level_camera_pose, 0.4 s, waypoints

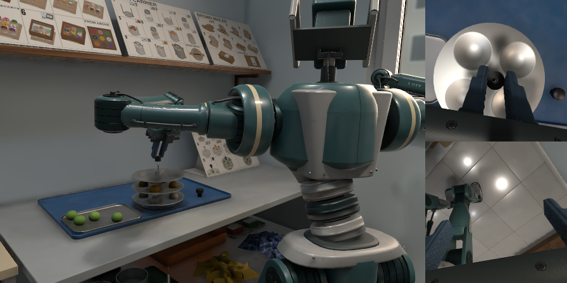R 603 148 1190, 0 100 0, 97 0 26, 110. L -192 225 1151, -29 88 36, 78 0 63, 21. Base. Camera 419, 0 15 99, 100 -2 0
R651537547500600500597500526110 L452556538471588536578500563021 B500500500

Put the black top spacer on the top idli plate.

L452560538472589535578500563000
